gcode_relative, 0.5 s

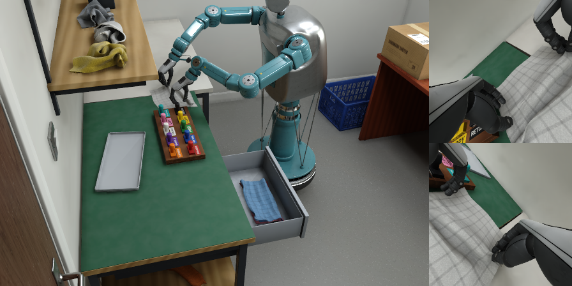R 705 -71 837, 0 0 -100, 96 28 0, 0, tips 14 39 125, 21 51 126, 4 49 125. L 665 114 837, 0 0 -100, -99 -14 0, 30, tips 15 -24 124, 21 -69 126, 4 -69 125. Base. Camera 925 1845 1901, -20 -77 -61, -97 24 1

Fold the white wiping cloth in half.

T1 G91 G1 X0.3 Y0.6 Z1.6
T1 M100 (thumb) 0.6 -3.4 0.6
T1 M100 (index) 0.1 4.2 1.2
T1 M100 (middle) -0.2 2.6 0.0
T2 G91 G1 X-0.3 Y0.1 Z1.6 A0.0 B0.0 C0.0 S29.8
